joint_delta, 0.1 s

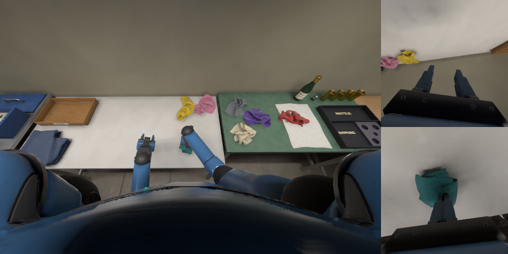R joints -32 14 69 0 -83 -144, 445 16 62, 0 0 -100, -6 -100 0, 4. L joints 5 -26 118 -10 -36 -10, 449 273 208, 81 18 -56, 1 95 32, 50. Torso joints 841. Base. Head 0 60. Camera 97 0 950, 50 0 -87, 0 -100 0

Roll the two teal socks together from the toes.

R496504495500501499516 B500500500
